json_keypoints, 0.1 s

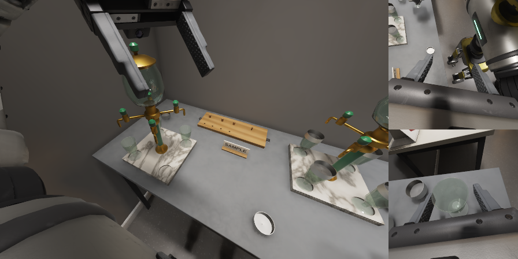R 320 -585 73, 8 -81 -58, -100 -9 0, 78. L 245 119 456, -29 -64 -71, -91 41 0, 80. Base. Head 25 43. Camera 115 35 510, 66 31 -68, 42 -91 0
{"right": {"points": [310.4, -487.4, 142.6, 368.5, -580.4, 73.4, 270.7, -589.4, 73.1]}, "left": {"points": [279.9, 195.7, 541.6, 199.8, 139.3, 456.2, 290.5, 98.0, 456.5]}, "base": [0.0, 0.0, 0.000], "head": [0.435, 0.749]}

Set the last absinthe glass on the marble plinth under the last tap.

{"right": {"points": [310.5, -487.4, 143.5, 355.5, -581.7, 74.3, 283.9, -588.2, 74.0]}}
